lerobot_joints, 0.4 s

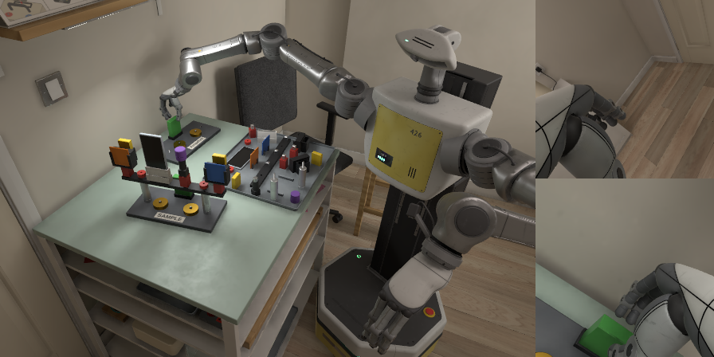R joints 74 106 -98 65 -91 48 -132, 478 -836 109, 1 0 -100, 41 -91 1, 33, tips 14 26 134, 26 75 136, 6 76 136, -11 43 71. L joints 66 86 -48 126 72 -76 60, 604 338 233, 0 0 -100, -100 0 0, 104, tips 9 10 133, 25 -112 135, 6 -113 135, -11 -113 131. Torso joints 625. Base. Camera 1037 518 872, -49 -63 -61, -79 61 0
{"right_j1.pos": 74.4, "right_j2.pos": 106.3, "right_j3.pos": -98.3, "right_j4.pos": 64.9, "right_j5.pos": -91.2, "right_j6.pos": 47.6, "right_j7.pos": -131.7, "right_grip.pos": 32, "right_thumb_x.pos": 14.5, "right_thumb_y.pos": 25.7, "right_thumb_z.pos": 134.0, "right_index_x.pos": 25.8, "right_index_y.pos": 75.1, "right_index_z.pos": 135.6, "right_middle_x.pos": 6.3, "right_middle_y.pos": 75.7, "right_middle_z.pos": 135.6, "right_ring_x.pos": -10.6, "right_ring_y.pos": 43.2, "right_ring_z.pos": 71.4, "left_j1.pos": 65.7, "left_j2.pos": 85.9, "left_j3.pos": -48.2, "left_j4.pos": 126.3, "left_j5.pos": 72.4, "left_j6.pos": -76.2, "left_j7.pos": 59.7, "left_grip.pos": 100, "left_thumb_x.pos": 8.8, "left_thumb_y.pos": 9.9, "left_thumb_z.pos": 133.1, "left_index_x.pos": 24.9, "left_index_y.pos": -112.4, "left_index_z.pos": 134.9, "left_middle_x.pos": 6.5, "left_middle_y.pos": -112.6, "left_middle_z.pos": 135.3, "left_ring_x.pos": -11.3, "left_ring_y.pos": -113.2, "left_ring_z.pos": 131.3, "t1.pos": 624.8, "forward.pos": 0.0, "left.pos": 0.0, "turn_left.pos": 0.0}

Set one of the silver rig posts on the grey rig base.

{"right_j1.pos": 77.9, "right_j2.pos": 110.1, "right_j3.pos": -94.1, "right_j4.pos": 75.3, "right_j5.pos": -99.8, "right_j6.pos": 56.4, "right_j7.pos": -121.7, "right_grip.pos": 37, "right_thumb_x.pos": 14.5, "right_thumb_y.pos": 23.7, "right_thumb_z.pos": 134.0, "right_index_x.pos": 25.8, "right_index_y.pos": 77.1, "right_index_z.pos": 135.6, "right_middle_x.pos": 7.3, "right_middle_y.pos": 77.7, "right_middle_z.pos": 135.6, "right_ring_x.pos": -10.7, "right_ring_y.pos": 43.9, "right_ring_z.pos": 71.0, "left_j1.pos": 65.7, "left_j2.pos": 85.9, "left_j3.pos": -48.2, "left_j4.pos": 126.3, "left_j5.pos": 72.4, "left_j6.pos": -76.2, "left_j7.pos": 59.7, "left_grip.pos": 100, "left_thumb_x.pos": 8.8, "left_thumb_y.pos": 9.9, "left_thumb_z.pos": 133.1, "left_index_x.pos": 24.9, "left_index_y.pos": -112.4, "left_index_z.pos": 134.9, "left_middle_x.pos": 6.5, "left_middle_y.pos": -112.6, "left_middle_z.pos": 135.3, "left_ring_x.pos": -11.3, "left_ring_y.pos": -113.2, "left_ring_z.pos": 131.3, "t1.pos": 624.7, "forward.pos": 0.1, "left.pos": -0.1, "turn_left.pos": 0.0}
